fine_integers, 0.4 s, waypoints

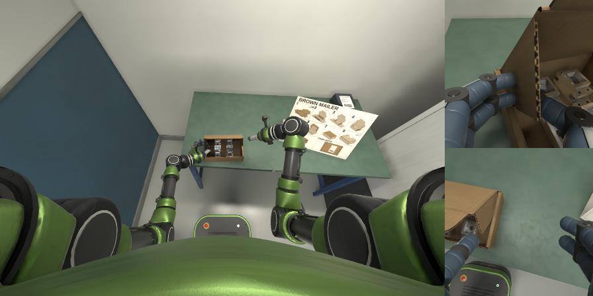R 537 -190 243, 50 7 -86, 28 -96 8, 90, tips 0 -54 146, 12 53 147, -12 53 147. L 566 102 109, 86 -33 -38, -36 -93 -1, 0, tips 0 6 141, 12 -12 144, -12 -9 144. Base. Head 0 62. Camera 95 1 937, 47 0 -88, 0 -100 0
53715,-18998,24268,29926,4681,8186,8972,0,-5408,14563,1152,5280,14701,-1151,5268,14717,56599,10153,10851,24098,-4568,16205,0,0,565,14132,1152,-1151,14364,-1151,-923,14428,0,0,0,5,10817

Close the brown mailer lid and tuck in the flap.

55047,-17968,26478,29982,4417,6157,10378,0,-6163,14566,1151,6067,14705,-1151,6056,14721,56627,9992,10510,24111,-4670,16017,0,0,-1312,12964,1151,736,13577,-1151,875,13527,-5,3,0,2,10817
